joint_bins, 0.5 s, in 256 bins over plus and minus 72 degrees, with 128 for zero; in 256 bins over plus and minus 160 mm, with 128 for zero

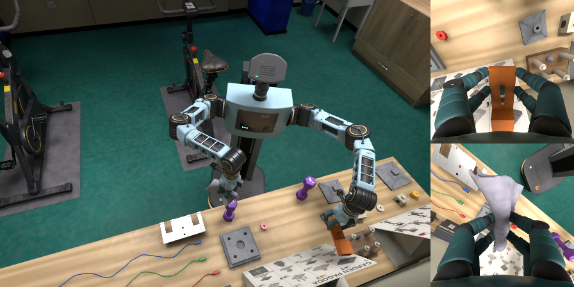R joints 111 27 -89 80 -73 103 84, 507 -107 275, 0 1 -100, -87 49 1, 7, tips 17 -12 130, 19 11 130, -19 9 131, -19 -14 131. L joints 119 42 -118 64 -68 92 116, 571 333 223, 0 -1 -100, -15 99 -1, 38, tips 19 27 130, 19 -28 131, -19 -27 131, -19 28 131. Torso joints 640. Base. Camera 1010 -151 1206, -62 -3 -78, -10 99 4

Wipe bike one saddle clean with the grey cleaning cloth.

129 133 127 128 128 129 146 0 128 128 128 128 128 128 128 128 128 128 128 128 128 128 128 128 128 128 128 54 128 128 128 128 128 128 128 128 128 128 128 128 128 128 128 128
